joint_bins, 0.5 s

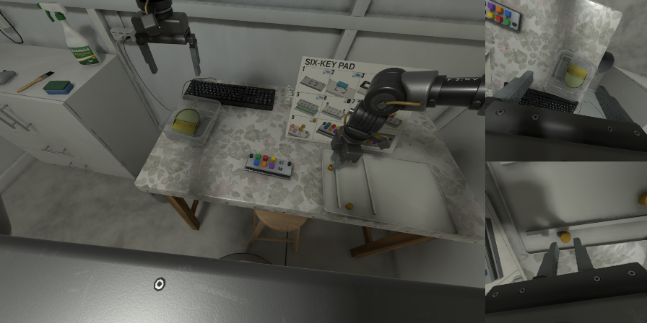R joints 99 35 -120 100 -65 3 65, 522 -284 54, 0 0 -100, -100 1 0, 27. L joints 129 18 -127 80 -75 40 145, 588 235 325, 0 0 -100, 0 100 0, 110. Torso joints 669. Base. Camera 121 7 602, 56 5 -83, 10 -100 0

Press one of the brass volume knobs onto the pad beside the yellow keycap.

122 127 127 124 132 124 126 62 128 128 128 128 128 128 128 255 128 128 128 128
